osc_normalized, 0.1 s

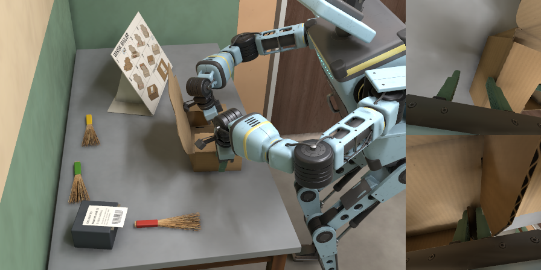R 491 -122 20, -39 -8 -92, 9 -100 5, 12. L 516 150 79, 4 -29 -96, 7 -95 29, 51. Base. Camera 691 1309 1062, -8 -80 -60, -100 8 2

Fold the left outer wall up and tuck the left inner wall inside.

[0.002, -0.011, -0.006, 0.016, 0.008, 0.050, 0.86, 0.009, 0.043, -0.019, -0.035, 0.010, -0.041, 0.05, 0.000, 0.000, 0.000]
